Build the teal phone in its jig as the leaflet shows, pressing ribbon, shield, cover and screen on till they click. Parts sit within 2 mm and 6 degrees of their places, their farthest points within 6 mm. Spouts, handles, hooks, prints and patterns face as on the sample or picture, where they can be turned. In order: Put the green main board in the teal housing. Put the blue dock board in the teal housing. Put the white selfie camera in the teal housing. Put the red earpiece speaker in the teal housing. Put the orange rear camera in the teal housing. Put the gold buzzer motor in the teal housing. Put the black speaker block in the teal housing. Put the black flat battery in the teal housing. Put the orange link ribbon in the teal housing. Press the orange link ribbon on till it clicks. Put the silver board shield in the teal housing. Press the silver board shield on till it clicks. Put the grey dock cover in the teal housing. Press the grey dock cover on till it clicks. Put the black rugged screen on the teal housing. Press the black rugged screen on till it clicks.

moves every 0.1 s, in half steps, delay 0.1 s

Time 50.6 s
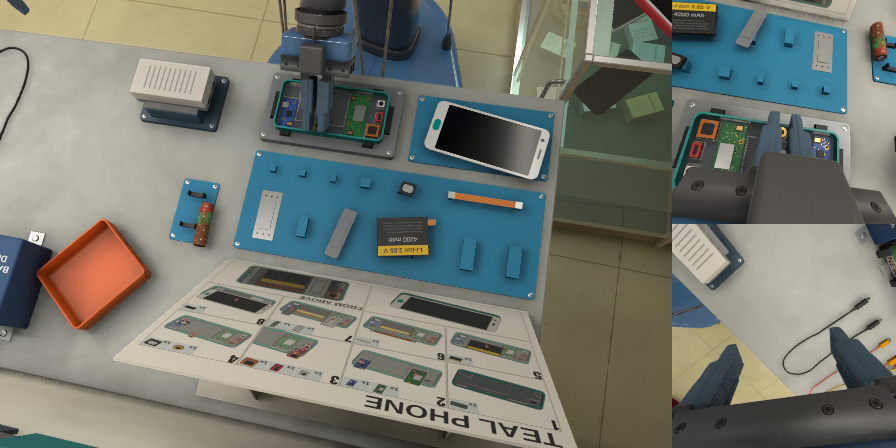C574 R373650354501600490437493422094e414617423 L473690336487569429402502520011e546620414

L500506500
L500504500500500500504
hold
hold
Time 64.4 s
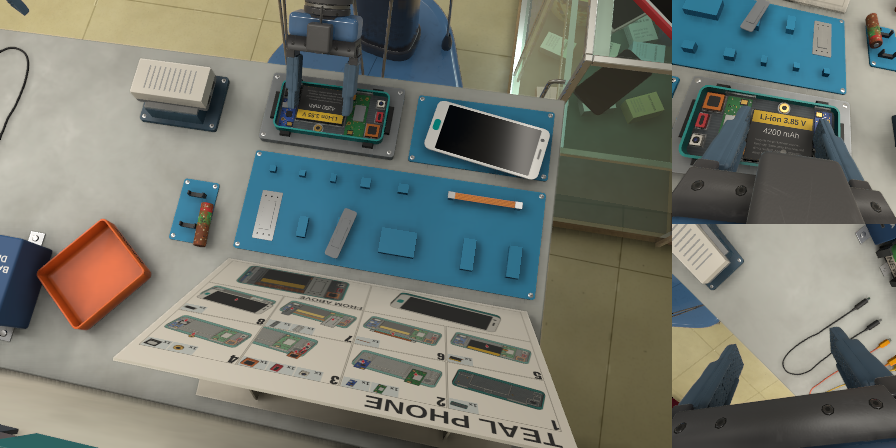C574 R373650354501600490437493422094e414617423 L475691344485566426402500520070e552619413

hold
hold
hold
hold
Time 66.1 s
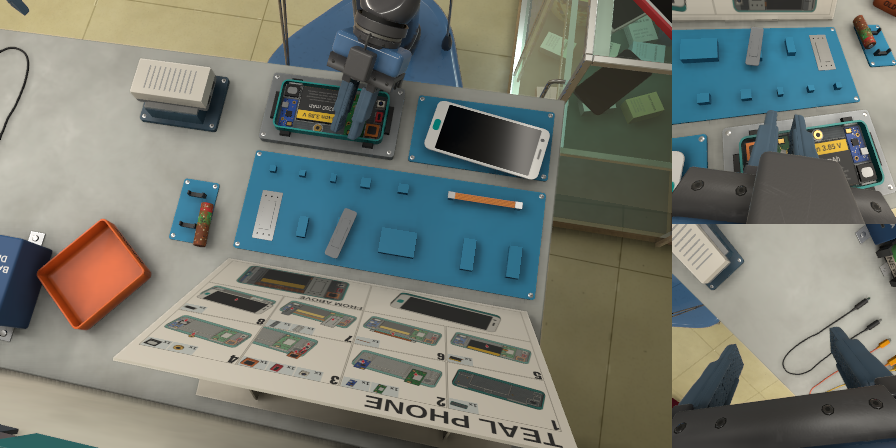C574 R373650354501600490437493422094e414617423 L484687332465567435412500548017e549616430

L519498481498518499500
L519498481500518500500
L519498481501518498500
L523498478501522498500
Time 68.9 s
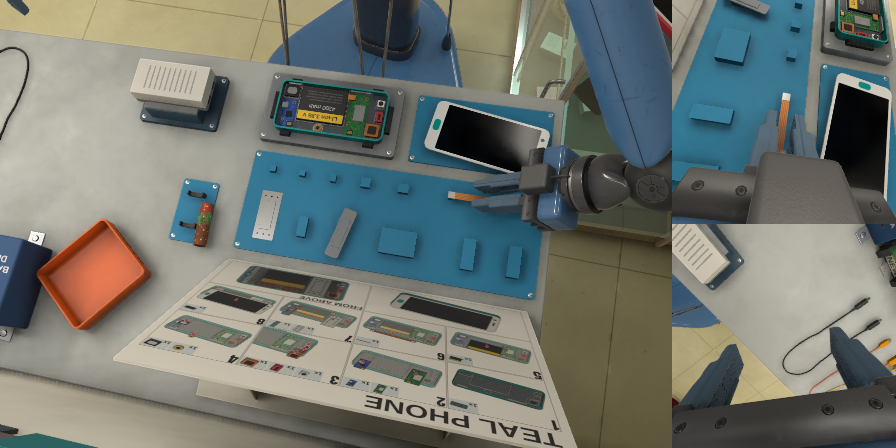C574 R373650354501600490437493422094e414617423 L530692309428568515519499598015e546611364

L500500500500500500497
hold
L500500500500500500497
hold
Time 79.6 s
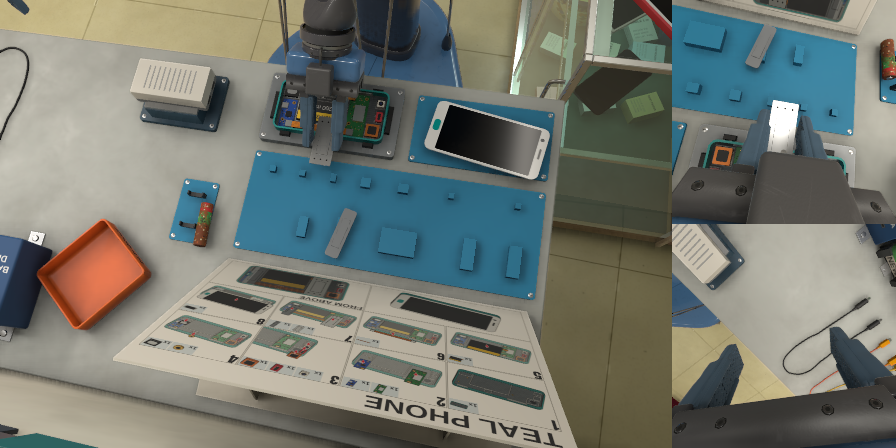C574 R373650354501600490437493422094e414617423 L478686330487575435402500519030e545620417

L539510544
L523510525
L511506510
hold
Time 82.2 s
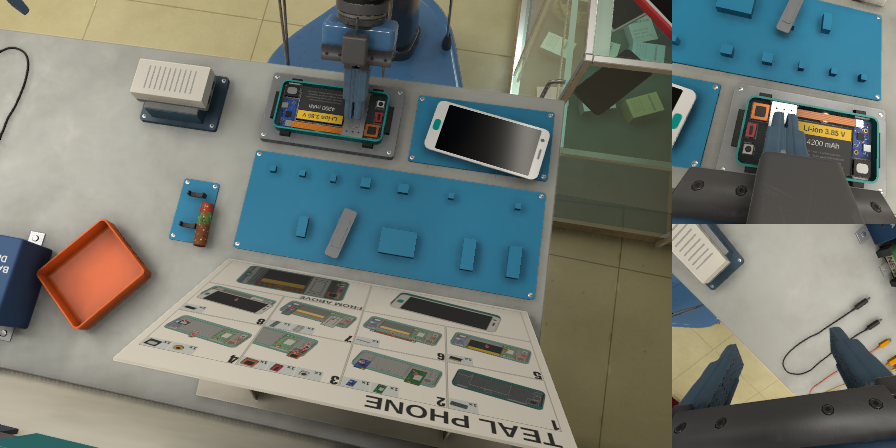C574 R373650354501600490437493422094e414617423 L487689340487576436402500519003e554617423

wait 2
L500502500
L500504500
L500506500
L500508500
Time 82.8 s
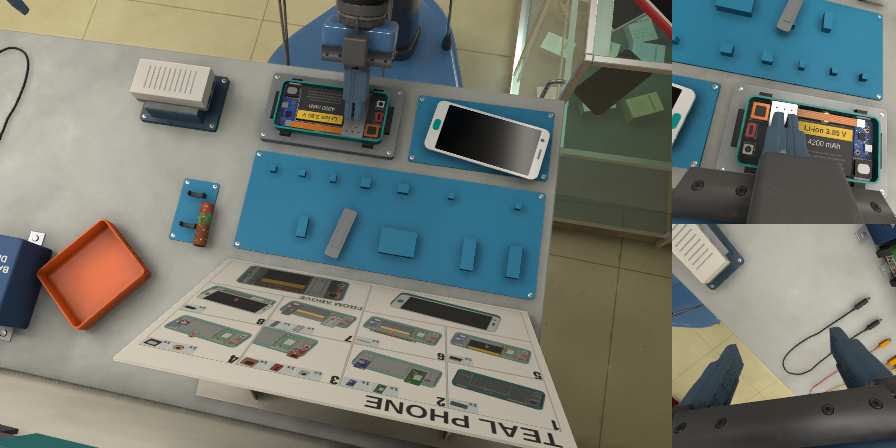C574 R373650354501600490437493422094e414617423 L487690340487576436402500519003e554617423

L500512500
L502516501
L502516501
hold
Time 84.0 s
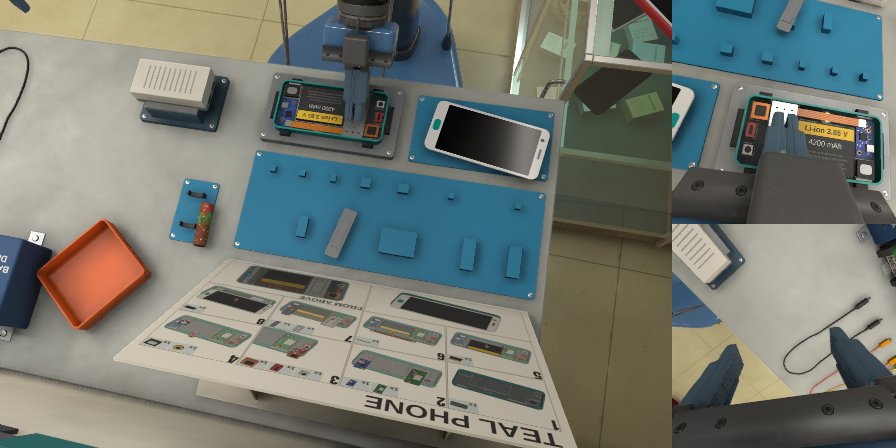C574 R374650355501600490437493422094e414617423 L487690340487574434402500519003e554617423

L500498500
L500488500
L499478497502500501524
L499478485500502500500
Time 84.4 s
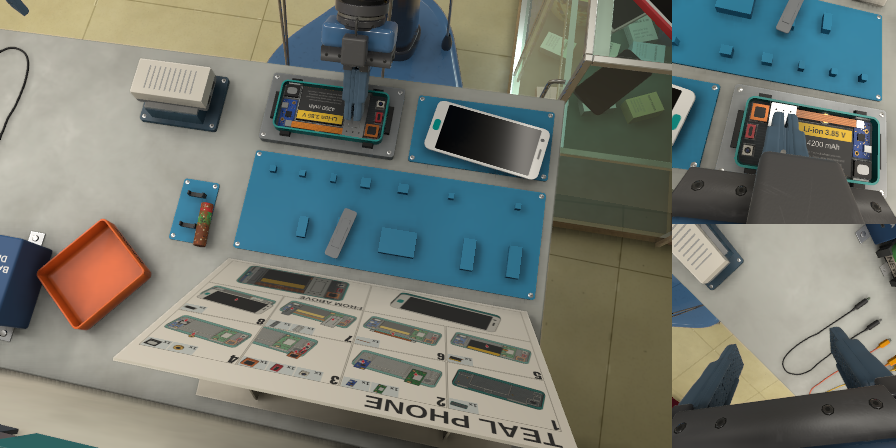C574 R373650354501600490437493422094e414617423 L487689340487576436402500519003e554617423

L497484467498506499500
L492488440497510501500
L489492419495512502500
L486494408495512502500
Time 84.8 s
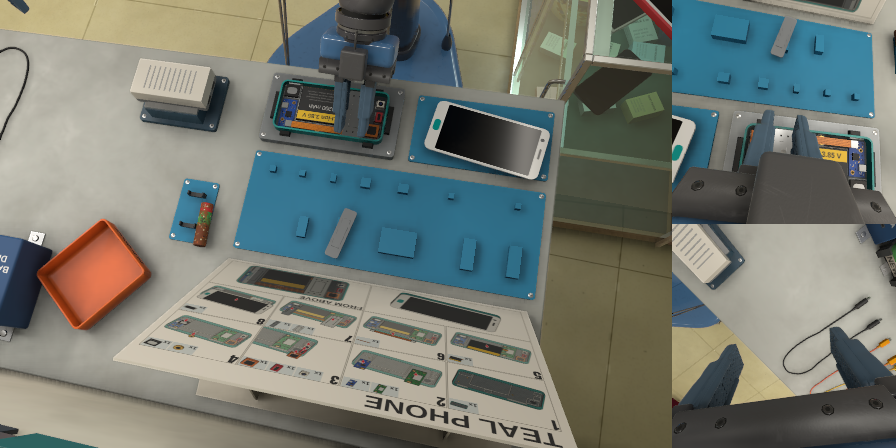C574 R373649355501600490437493422094e414617423 L486686333485575436403500523022e549618424

L486500408496512501500
L488502409496512501500
L489506411496514501500
L489510418493512502500
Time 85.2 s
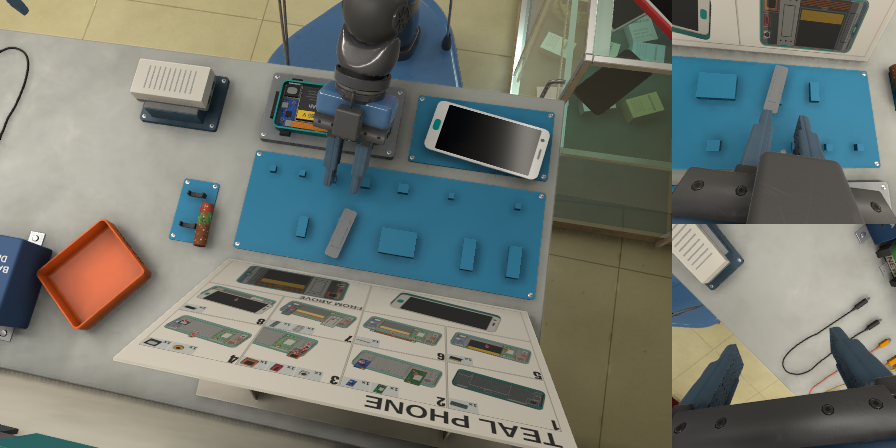C574 R373650354501600490437493422094e414617423 L483686310477572435406499533027e537621416

L492514429495510502500
L493516453497508501500
L497514473498506499500
L499508491
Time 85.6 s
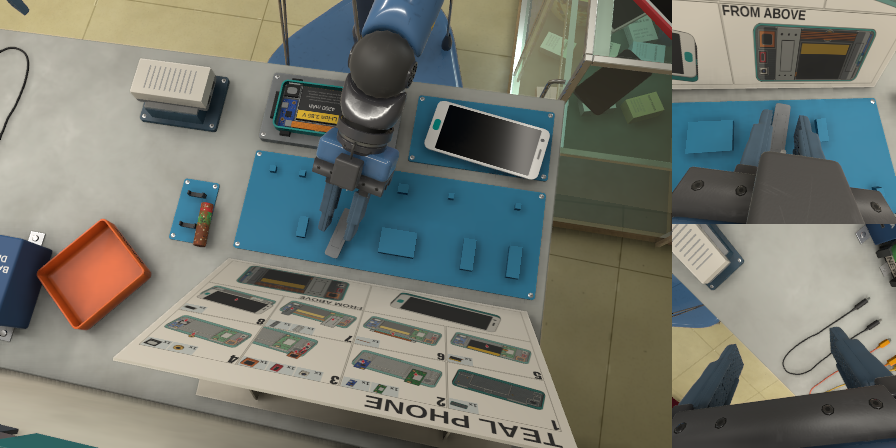C574 R373650354501600490437493422094e414617423 L481689296471570434408499540027e530622405

L500502500
hold
hold
L499508502
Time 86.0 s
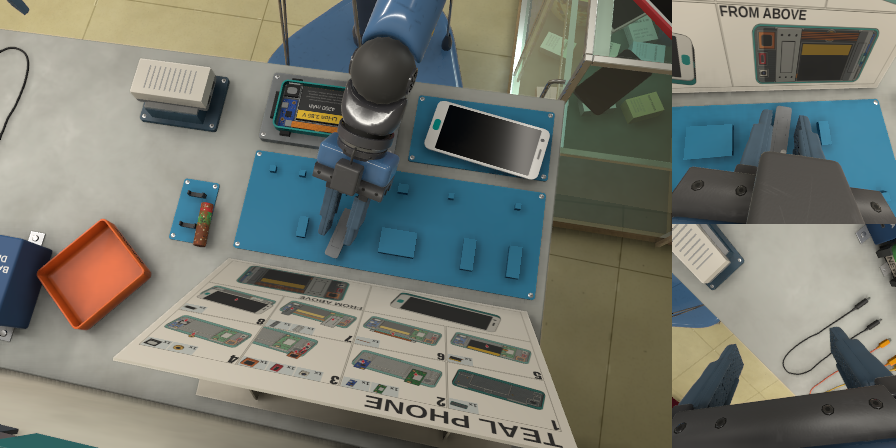C574 R373650354501600490437493422094e414617423 L481690296471570434409500541027e529622403

L499514502
L500514500
L500510500498500499497
L500506500
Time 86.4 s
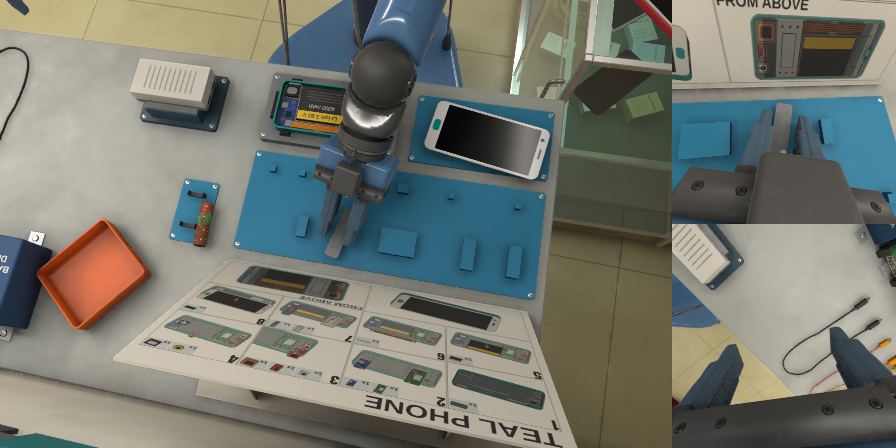C574 R373650354501600490437493422094e414617423 L481692296471570434409500541027e529622402

L500502500
hold
hold
L500500500500500500497
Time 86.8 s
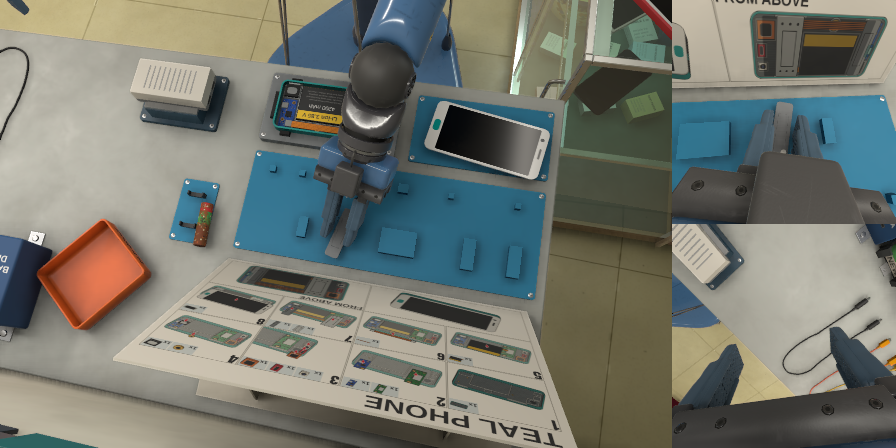C574 R373650354501600490437493422094e414617423 L481693296471569434409500541024e529622402

hold
L500500500500500500497
hold
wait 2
L499490502
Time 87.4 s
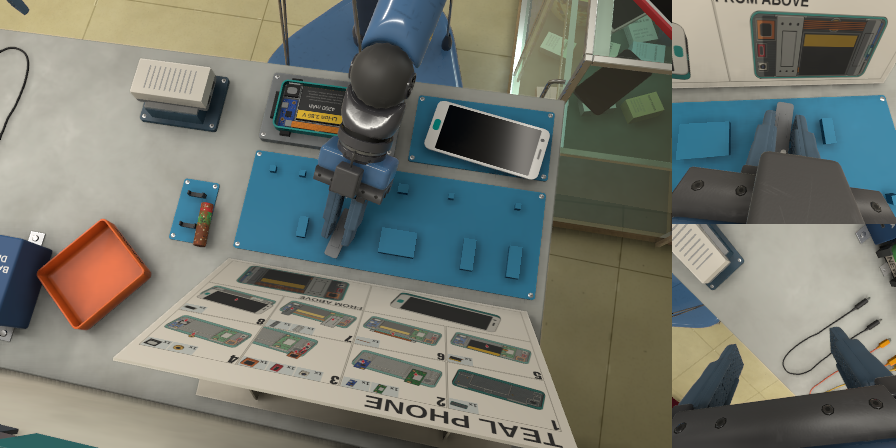C574 R373650354501600490437493422094e414617423 L481693296471569434409500541019e529622402

L499480504
L494476517501498503500
L486478538503496503500
L476482566502492505500
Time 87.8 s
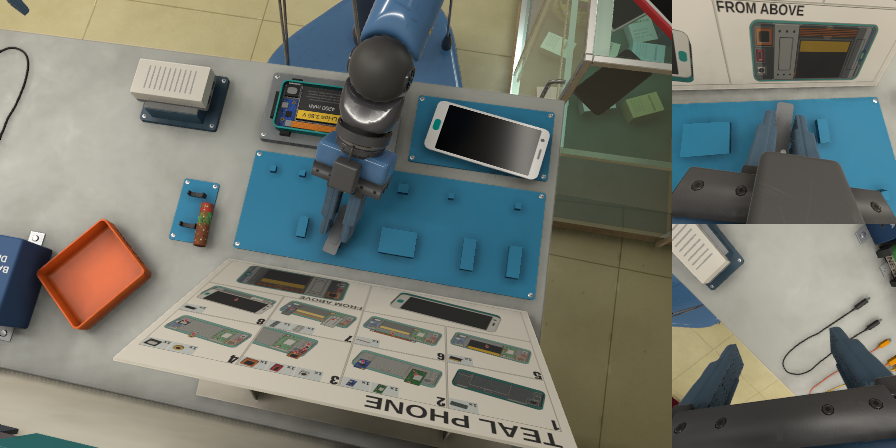C574 R373650354501600490437493422094e414617423 L480690296471569434409500541019e530622404

L466484588502488507500
L462488599502486507500
L462492601501488509500
L462498601503488510500
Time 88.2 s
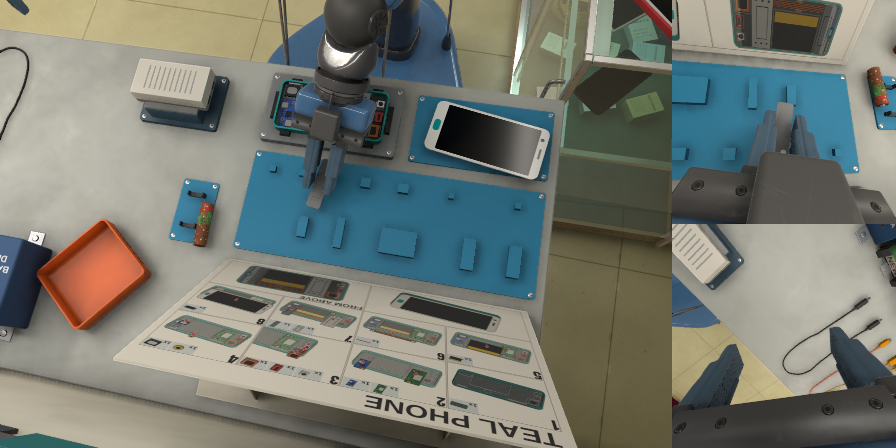C574 R373650354501600490437493422094e414617423 L475686312473569433406496534019e537621414

L462502599503488510500
L465506592504488508500
L469508580504490508500
L476512560502492505500
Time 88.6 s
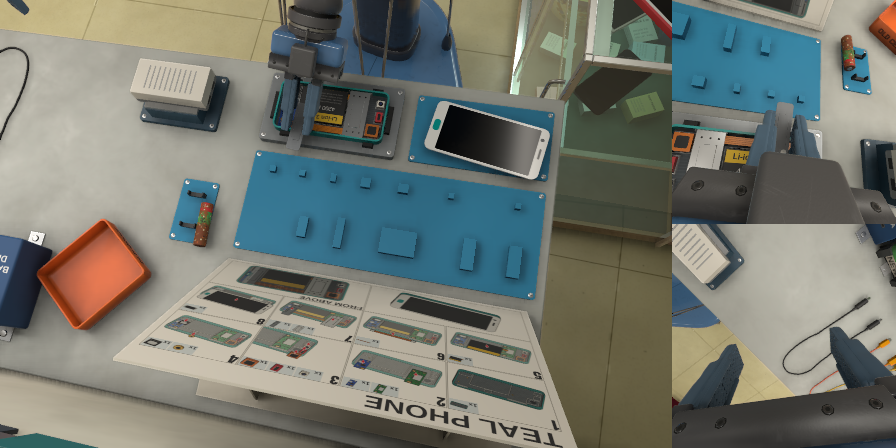C574 R373650354501600490437493422094e414617423 L466686336476569432403489523019e546620414

L485512535501496503500
L493508514
hold
hold
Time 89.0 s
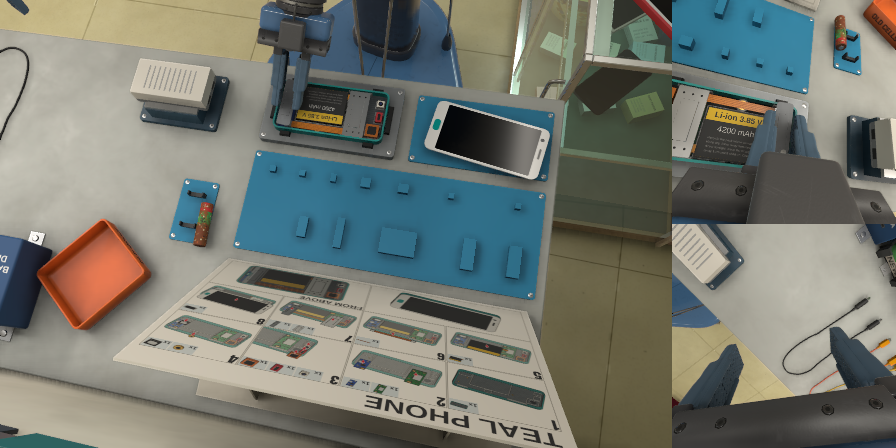C574 R373650354501600490437493422094e414617423 L463688345476569431403486520019e547620411

hold
L499506502
L501512503500498500500
L499510502
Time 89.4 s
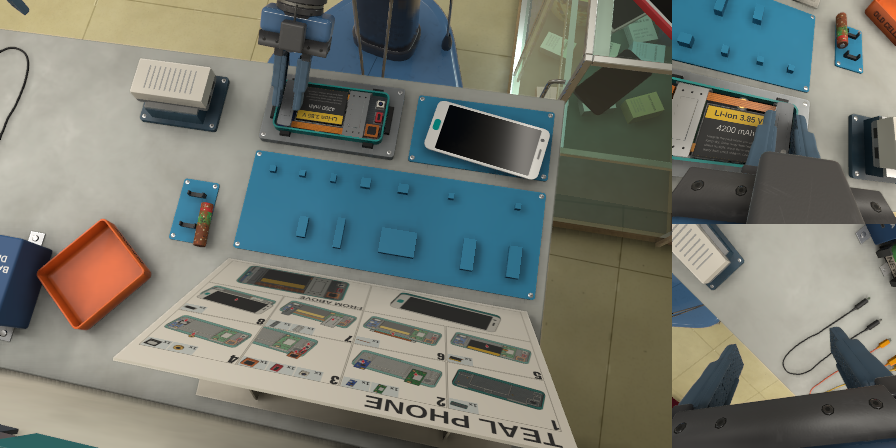C574 R373650354501600490437493422094e414617423 L463689345476569431403486520019e547620411

L500506500500500500504
L500502500
hold
hold
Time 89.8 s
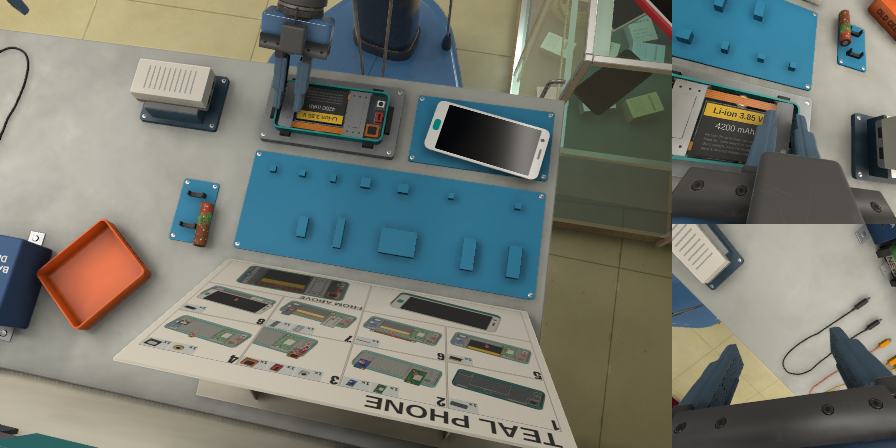C574 R373650354501600490437493422094e414617423 L463690345477569431403486519023e547620410

hold
hold
L500492500
L500486500499500497483
L500490500497500486500
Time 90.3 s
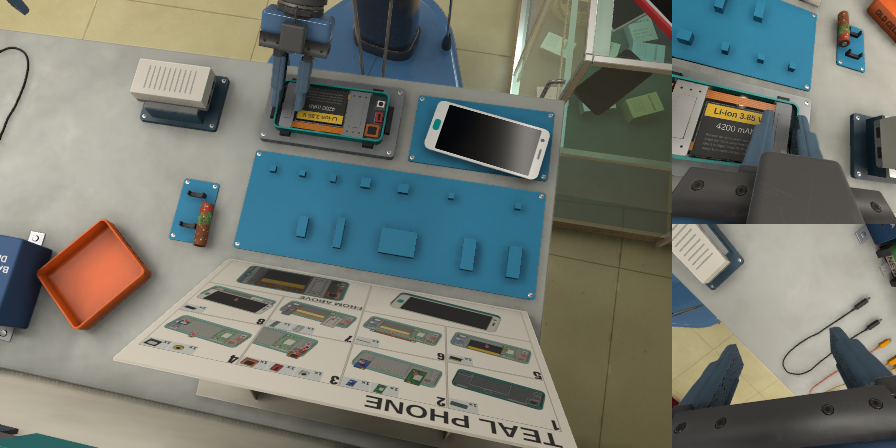C574 R373650354501600490437493422094e414617423 L463690345477569431403486519023e547620410

L498498499494500475500
L498504499495500479500
L499508502
L500508500
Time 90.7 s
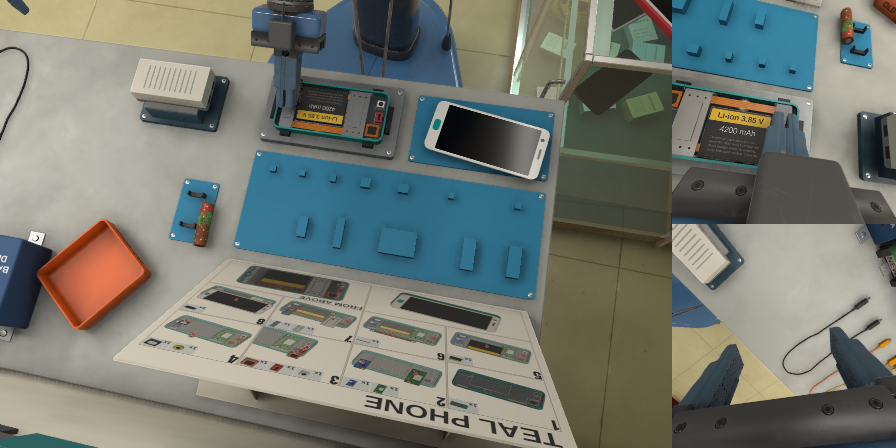C574 R373650354501600490437493422094e414617423 L462689345485569429402500520003e543621408

L500508500
L502512501
L504516501
hold
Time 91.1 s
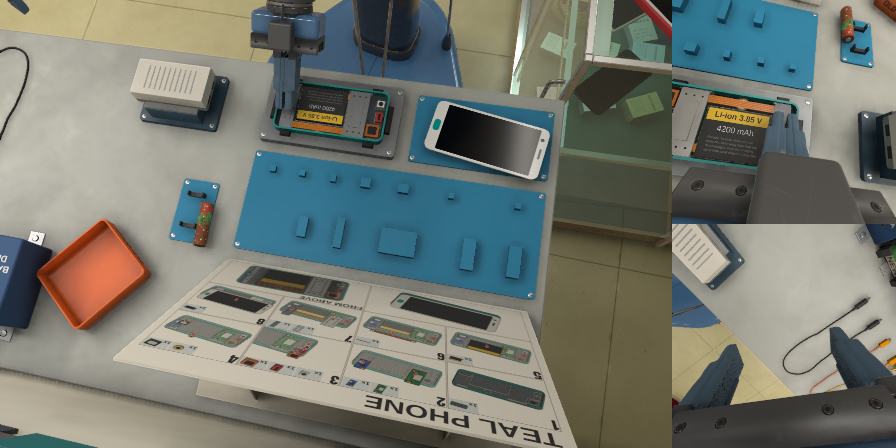C574 R373650354501600490437493422094e414617423 L462690345486568428402500520003e542621408

hold
hold
L504506499
L504496499
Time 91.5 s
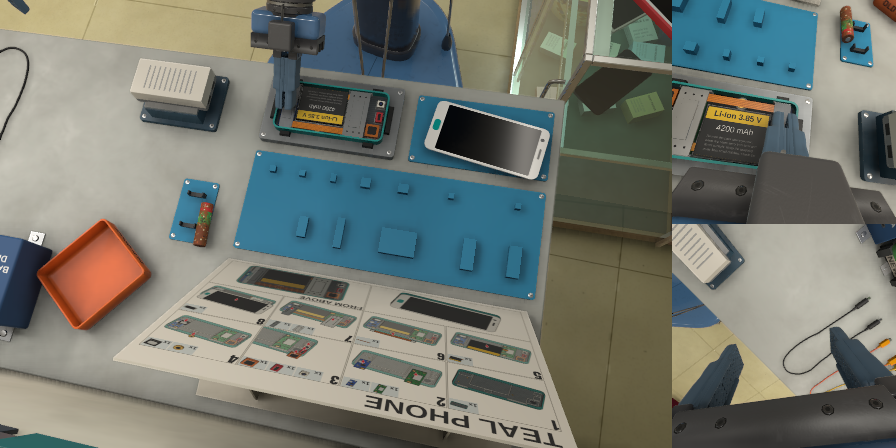C574 R373650355501600490437493422094e414617423 L462690346485568428402500520003e542621408

L503488499
L503480497502500501540
L513482488500508500540
L523486477500518500540
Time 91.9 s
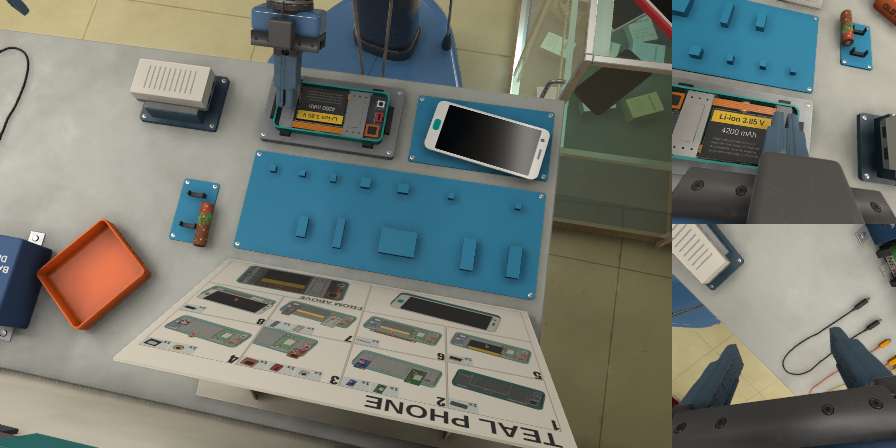C574 R373650354501600490437493422094e414617423 L463688345486569429402500520003e543621409

L534490470500528500540
L540492465500532500540
L542492466500534500540
L537492473500530500540
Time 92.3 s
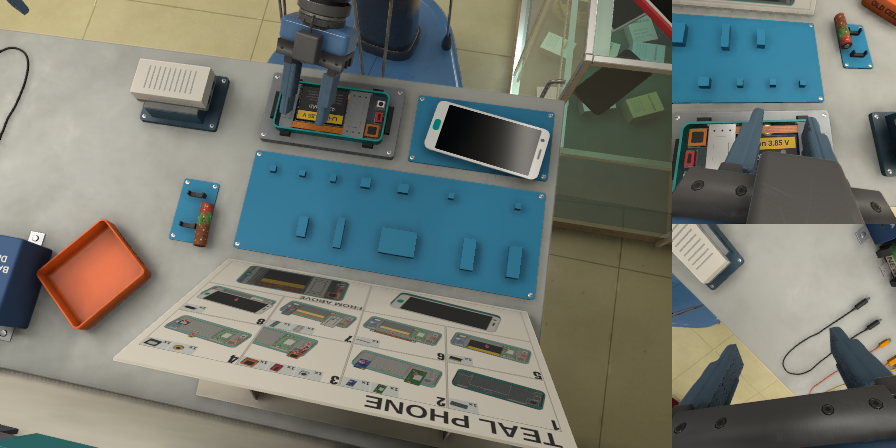C574 R373650354501600490437493422094e414617423 L470686338471570434409500540051e550619417

L531494479498526499528
L529498483498524499500
L529498483501522498500
L529498483501522498500
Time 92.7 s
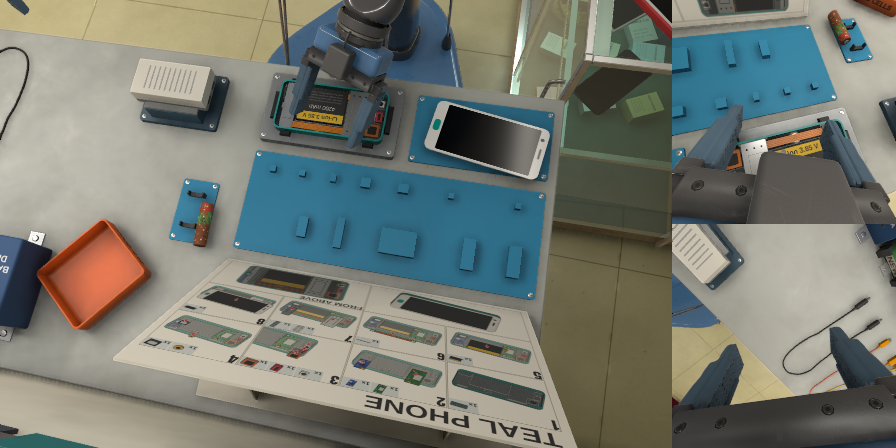C574 R373650354501600490437493422094e414617423 L478685333459569441418500557086e548617427

L531498484500526500500
L533498484500528500500
L533496486498526499500
L535498485498528499500
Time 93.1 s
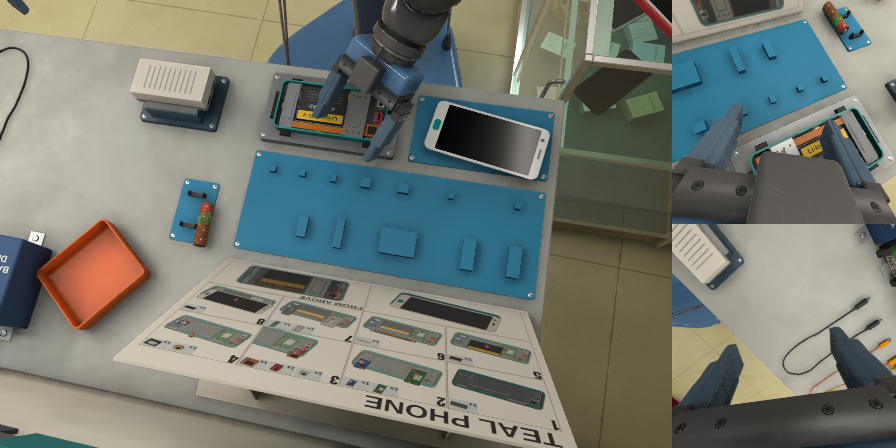C574 R373650354501600490437493422094e414617423 L485684329448570450430500572086e539618431

L550500484500540500500
L566500481500550500500
L576502485501554498500
L577504492501554498500
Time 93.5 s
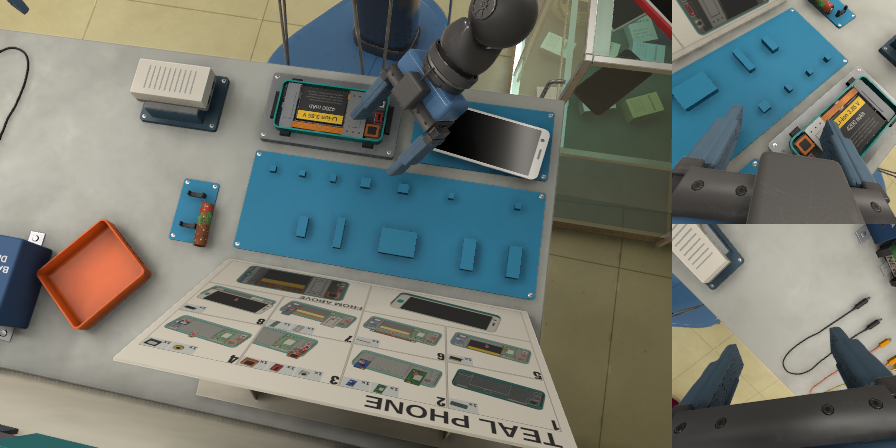C574 R373650355501600490437493422094e414617423 L497684326435569468456500590086e529620423

L579506499501554498500
L579508505501554498500
L581510510501554498500
L581512516501554496500
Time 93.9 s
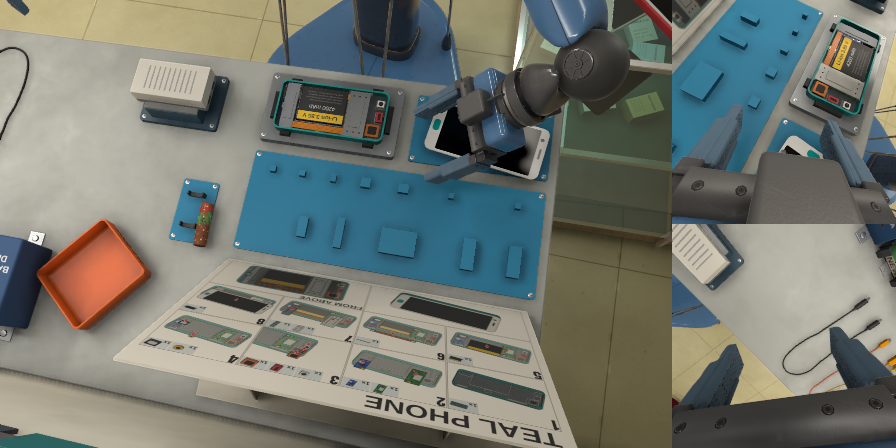C574 R373650354501600490437493422094e414617423 L514685326428569495494501600086e530622403

L577516523501552496500
L569518527501544496500
L548518526501532496500
L528516523501520498500
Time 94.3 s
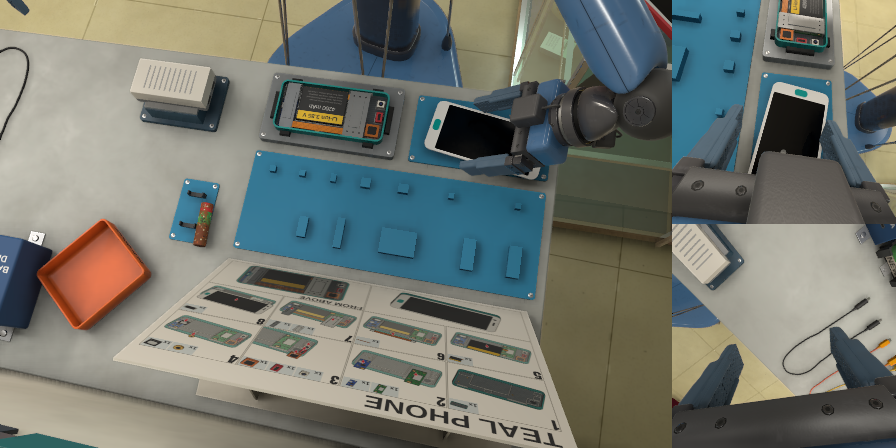C574 R373650354501600490437493422094e414617423 L530688330431569520528501596086e538620387

L512510513501510498500
L502502505
hold
hold
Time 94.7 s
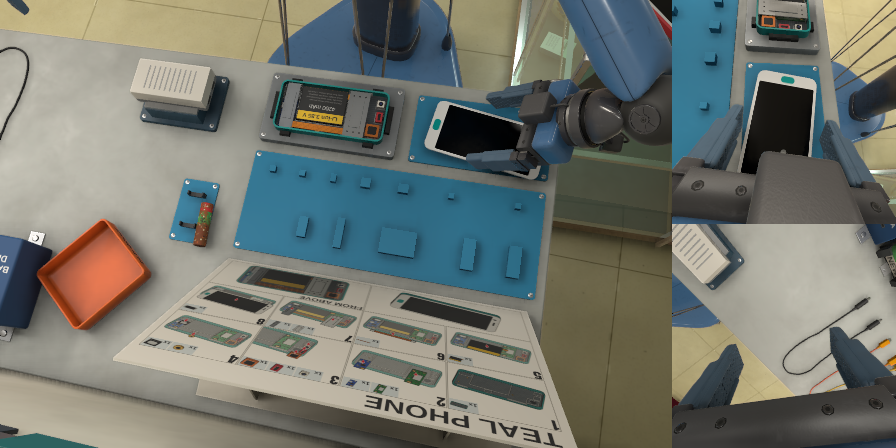C574 R373650354501600490437493422094e414617423 L532690333433570525535501594086e539620385

L500506500503500499500
L500510500
L500510500
L500510500500500500497
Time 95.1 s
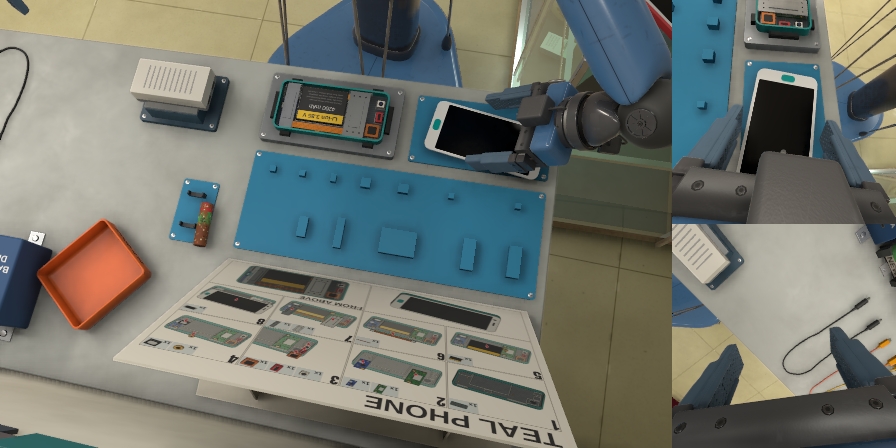C574 R373650354501600490437493422094e414617423 L532691333433570526535499594086e539619384

L500506500
L500504500
hold
L500500500500500500497
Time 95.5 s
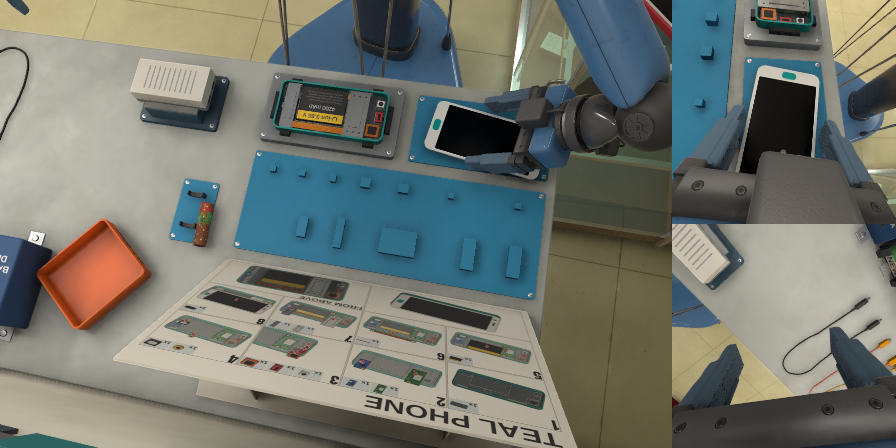C574 R373650354501600490437493422094e414617423 L532692333433570526535499594083e540619383

hold
L500498500500500500497
hold
hold
L499490502
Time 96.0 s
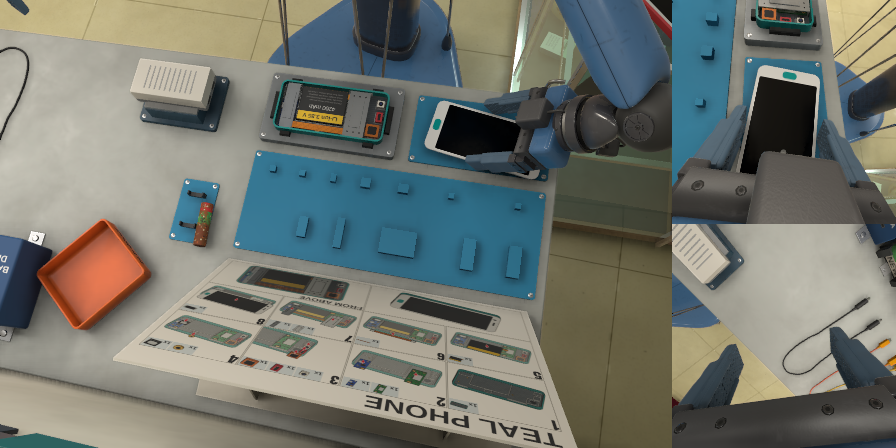C574 R373650354501600490437493422094e414617423 L532692332433570526535499594079e540619383

L497480501
L483478505
L466480507500498500500
L440482514500494500500
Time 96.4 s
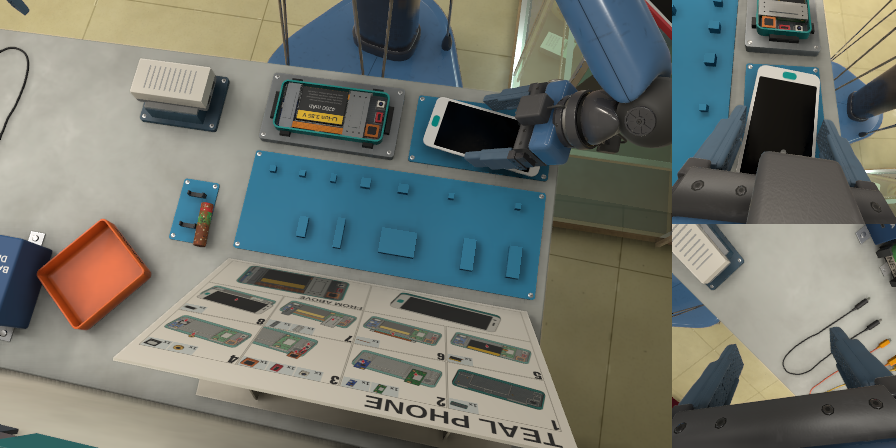C574 R373650354501600490437493422094e414617423 L531689333433570525535499594079e538620386

L419484520500492500500
L407488522500492500500
L406490519499492502500
L408494520499492502500
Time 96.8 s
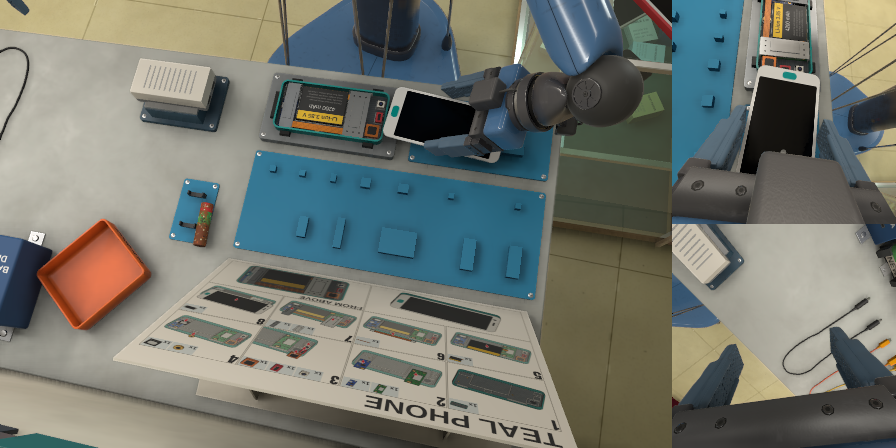C574 R373650354501600490437493422094e414617423 L515686337433570522530499595079e532622397

L408496520499492502500
L406500519499492502500
L408502520499492502500
L414504520500492500500
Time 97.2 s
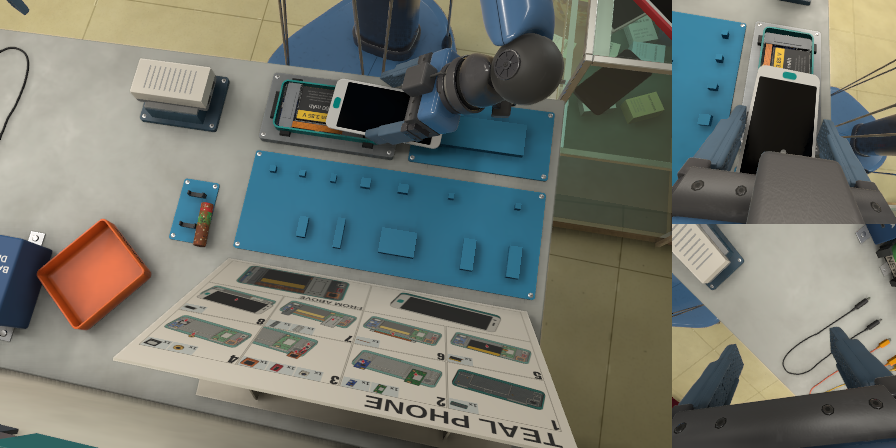C574 R373650354501600490437493422094e414617423 L494685341431570518525499597079e529622407

L424506517499492502500
L445510510499494502500
L468510506
L487506502
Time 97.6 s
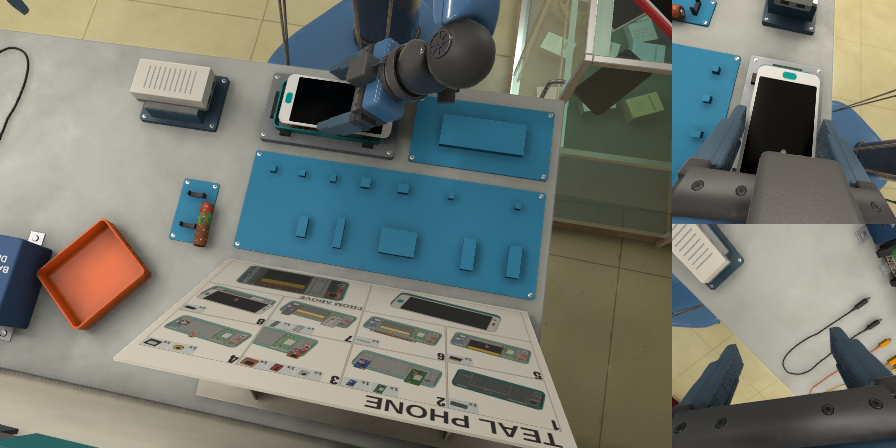C574 R373650354501600490437493422094e414617423 L478687345430570515520500598079e531622412

hold
hold
hold
hold
L498506499
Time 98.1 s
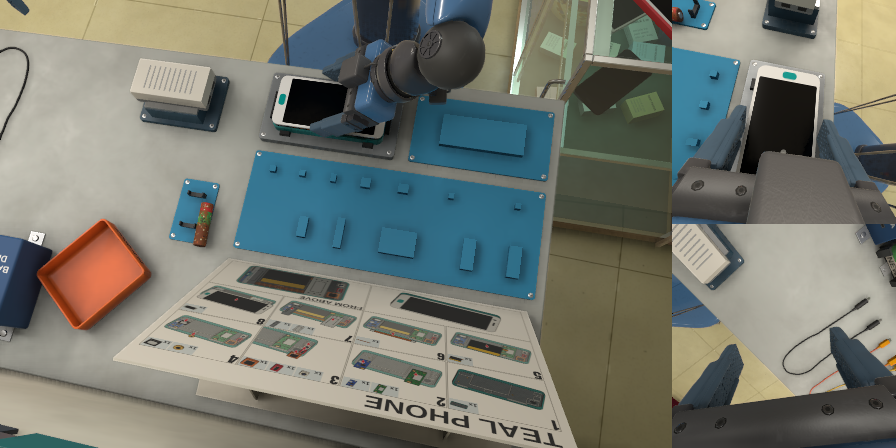C574 R373650354501600490437493422094e414617423 L476687345430570514520500598079e531622412

L498512499
hold
L500504500500500500504
hold
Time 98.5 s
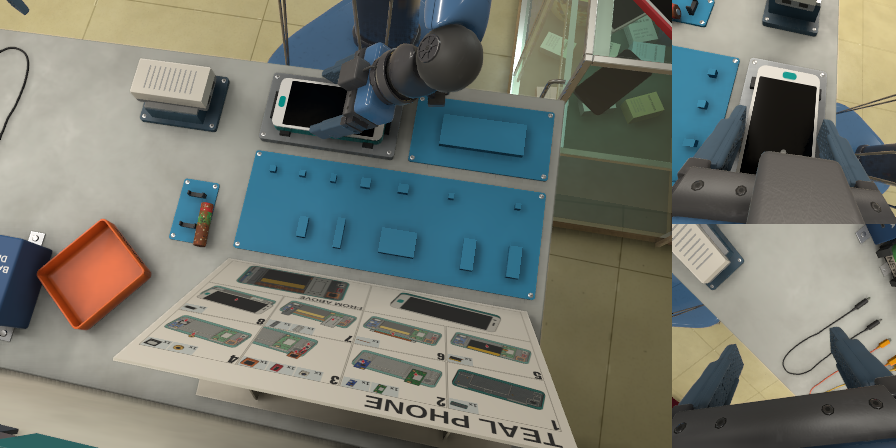C574 R373650354501600490437493422094e414617423 L476689345430570514520500598079e531622411

hold
hold
hold
hold
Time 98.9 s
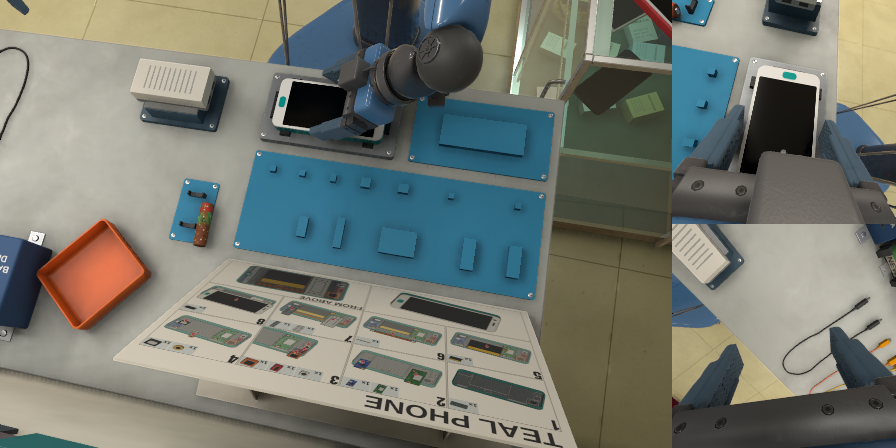C574 R373650354501600490437493422094e414617423 L476689345430570514520500598083e531622411

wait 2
L500494500
L500488500500500500460
L499490502500500500460
L499496502500500500460
L500500500
